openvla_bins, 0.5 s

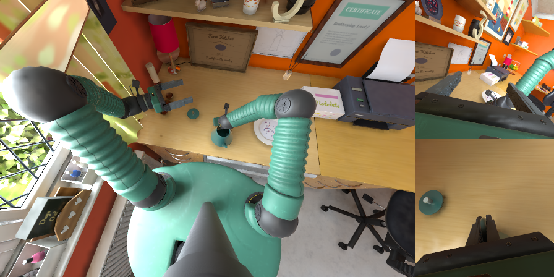R 80 -117 908, -6 -14 99, 99 -13 5, 10. L -99 -205 597, 91 -35 23, 42 78 -46, 110. Camera 870, 0 -36 -93

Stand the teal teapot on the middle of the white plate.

182 104 90 128 132 140 0 128 128 128 128 128 128 255
